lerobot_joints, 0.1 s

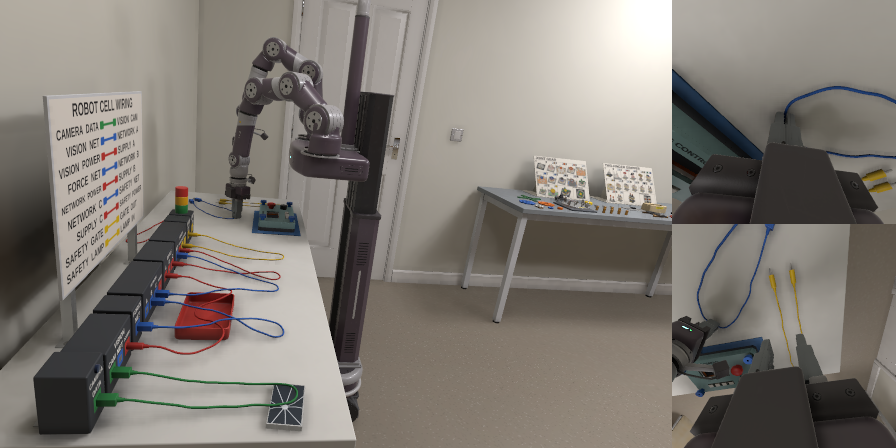R joints 14 10 43 111 -1 16 -13, 337 -262 982, 0 -1 -100, 0 -100 1, 34. L joints -42 53 34 82 0 11 87, 338 -62 814, 0 0 -100, 71 -70 -1, 3. Torso joints 807. Base. Camera 236 1597 1322, -17 -94 -29, -98 14 12
{"right_j1.pos": 14.4, "right_j2.pos": 9.6, "right_j3.pos": 42.9, "right_j4.pos": 111.0, "right_j5.pos": -1.2, "right_j6.pos": 16.2, "right_j7.pos": -13.5, "right_grip.pos": 37, "left_j1.pos": -42.0, "left_j2.pos": 53.4, "left_j3.pos": 33.9, "left_j4.pos": 81.6, "left_j5.pos": 0.1, "left_j6.pos": 11.3, "left_j7.pos": 87.2, "left_grip.pos": 3, "t1.pos": 806.5, "forward.pos": 0.0, "left.pos": 0.0, "turn_left.pos": 0.0}

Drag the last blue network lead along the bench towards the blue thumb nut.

{"right_j1.pos": 14.4, "right_j2.pos": 9.6, "right_j3.pos": 42.9, "right_j4.pos": 111.0, "right_j5.pos": -1.1, "right_j6.pos": 16.2, "right_j7.pos": -13.5, "right_grip.pos": 37, "left_j1.pos": -42.0, "left_j2.pos": 53.4, "left_j3.pos": 33.9, "left_j4.pos": 81.7, "left_j5.pos": 0.2, "left_j6.pos": 11.3, "left_j7.pos": 87.2, "left_grip.pos": 0, "t1.pos": 806.5, "forward.pos": -0.1, "left.pos": -0.2, "turn_left.pos": 0.0}
